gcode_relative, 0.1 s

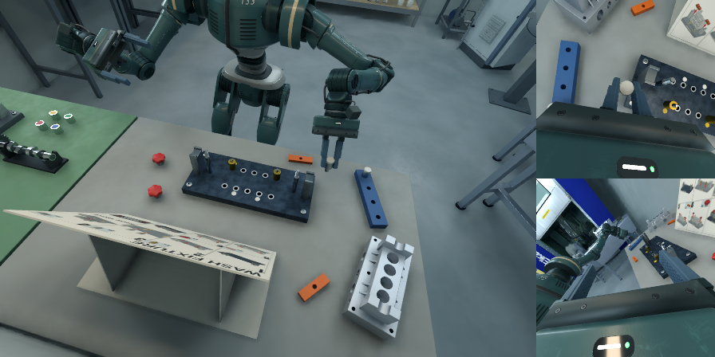R 483 -103 269, -2 100 -7, 90 -1 -43, 110. L 475 466 127, 59 18 -79, 28 -96 -1, 21. Base. Camera 968 458 618, -59 -19 -78, -38 92 6

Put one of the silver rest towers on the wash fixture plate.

T2 G91 G1 X1.7 Y-22.1 Z5.1 A0.1 B-0.1 C-3.0 S0.1
